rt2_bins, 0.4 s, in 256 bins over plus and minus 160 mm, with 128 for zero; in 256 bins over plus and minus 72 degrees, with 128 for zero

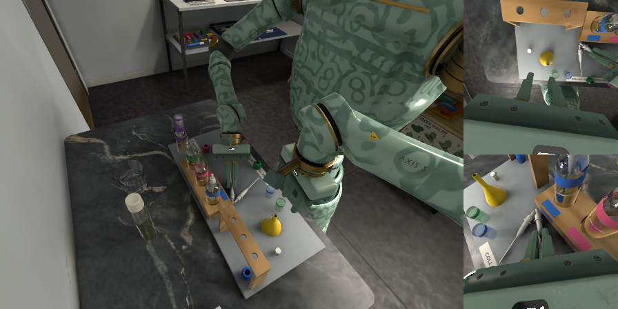R 425 25 28, 29 65 -70, 91 -41 0, 7. L 388 213 187, 0 0 -100, -15 -99 0, 30. Base. Camera 645 369 607, -35 -57 -74, -88 47 6

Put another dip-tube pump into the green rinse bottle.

0 108 111 154 127 129 118 237 128 128 128 128 128 128 186 128 128 128
